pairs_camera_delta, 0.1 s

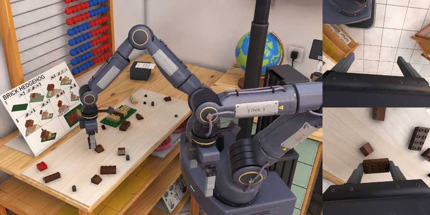R -296 143 1618, -2 87 50, 27 49 -83, 62. L 108 192 1039, -1 87 50, 26 49 -83, 110. Base. Camera 1021, 1 -87 -50

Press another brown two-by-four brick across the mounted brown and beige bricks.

R: position x=+11 y=-32 z=+55 rotation rx=+0.2 ry=+8.0 rz=+4.2 grip=-10 | L: position x=+0 y=+0 z=+0 rotation rx=+0.0 ry=+0.0 rz=+0.1 | base forward=+0 left=+0 turn_left=+0.0
